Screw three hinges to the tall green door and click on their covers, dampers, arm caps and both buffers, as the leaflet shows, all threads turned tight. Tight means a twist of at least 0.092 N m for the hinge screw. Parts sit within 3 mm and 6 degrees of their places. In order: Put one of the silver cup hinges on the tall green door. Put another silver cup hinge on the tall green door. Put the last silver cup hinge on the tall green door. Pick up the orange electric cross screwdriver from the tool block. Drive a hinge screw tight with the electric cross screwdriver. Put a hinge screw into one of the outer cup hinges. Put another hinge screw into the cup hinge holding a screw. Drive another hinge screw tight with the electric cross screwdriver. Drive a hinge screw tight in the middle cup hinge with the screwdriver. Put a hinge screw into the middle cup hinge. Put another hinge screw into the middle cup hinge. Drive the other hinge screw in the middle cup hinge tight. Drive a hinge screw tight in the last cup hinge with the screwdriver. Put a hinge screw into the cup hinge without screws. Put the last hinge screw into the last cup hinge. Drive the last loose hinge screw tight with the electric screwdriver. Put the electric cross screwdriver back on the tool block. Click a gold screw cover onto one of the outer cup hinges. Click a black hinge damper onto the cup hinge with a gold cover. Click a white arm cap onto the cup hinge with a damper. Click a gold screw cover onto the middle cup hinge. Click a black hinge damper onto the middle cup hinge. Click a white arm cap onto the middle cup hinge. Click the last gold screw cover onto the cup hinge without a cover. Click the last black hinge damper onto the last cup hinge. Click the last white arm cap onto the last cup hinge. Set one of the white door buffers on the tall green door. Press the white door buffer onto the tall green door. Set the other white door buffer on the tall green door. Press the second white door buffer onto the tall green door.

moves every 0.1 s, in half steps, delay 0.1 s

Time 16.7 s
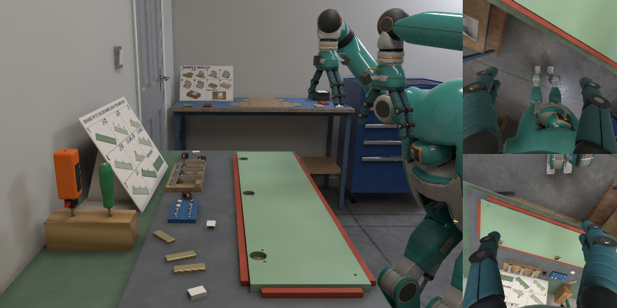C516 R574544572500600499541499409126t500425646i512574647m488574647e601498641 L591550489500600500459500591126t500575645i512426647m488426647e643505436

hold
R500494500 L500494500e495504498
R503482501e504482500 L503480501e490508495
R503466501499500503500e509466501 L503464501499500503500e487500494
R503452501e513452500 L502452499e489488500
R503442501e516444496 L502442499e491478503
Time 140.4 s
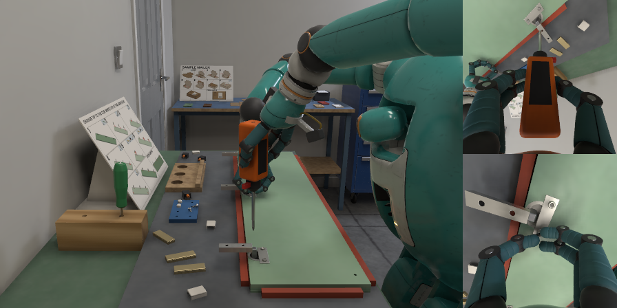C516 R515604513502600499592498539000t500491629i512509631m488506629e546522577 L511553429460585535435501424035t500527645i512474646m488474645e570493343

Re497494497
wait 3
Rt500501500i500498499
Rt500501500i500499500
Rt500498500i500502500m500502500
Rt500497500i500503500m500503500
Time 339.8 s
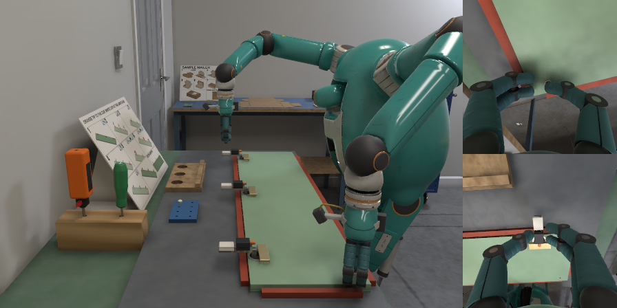C516 R494587608501600501499499600018t500482645i512517647m488517647e531503666 L557607413500600500532500595014t500515626i512485631m488485631e607501443

Lt500502505
L499516496t500503506
Lt500503507
hold
L499512496t500504508
L499502496t500504508
L499494496t500505508
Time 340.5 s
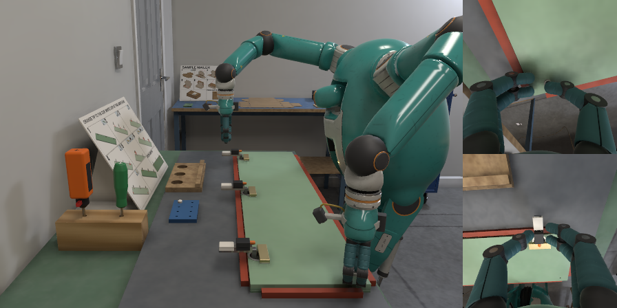C516 R494587608501600501499499600018t500482645i512517647m488517647e531503666 L557606413500600500532500595014t500515627i512485631m488485631e607501443

L499490498
L501486502
L501480502t500502501
L500482500t500498496
Lt500497495
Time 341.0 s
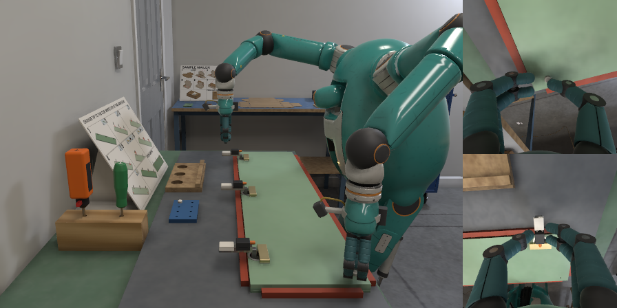C516 R494587608501600501499499600018t500482645i512517647m488517647e531503666 L557603413500600500532500595018t500520635i512485631m488485631e609499443

L500498500
Lt500499498
hold
R500502511 L497492503i500499499
R500502530 L492474507
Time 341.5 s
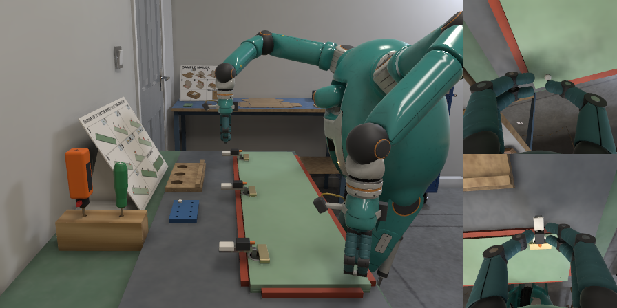C516 R493587608501600501499499600018t500482645i512517647m488517647e531503666 L557601413500600500532500595015t500517630i512485631m488484631e609498444

R499500556 L477462523500498500500
R500500581 L453460547500494500500
R500502598 L434464565500492500500
R499500603 L427474574502492499500
R498500605 L423482575502492499500
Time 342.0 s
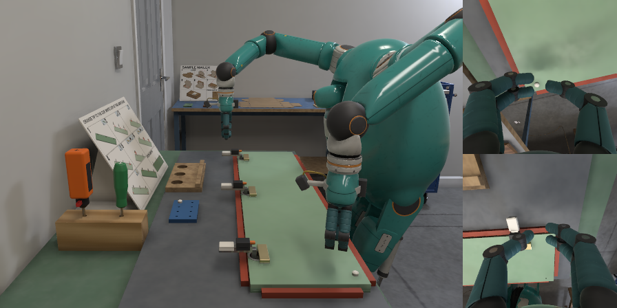C516 R494587625501600501499499600018t500482645i512517647m488517647e537503679 L548592423500600500529500596015t500517630i512484630m488484631e609497444

R499500607e543494559 L423486575500492500500
R501500606e543494554 L422490578500492500500
R501500606e544498550 L422492578500492500500
R499502607e542502544 L422494578500492500500
R498500605e540502539 L421496576500492500500
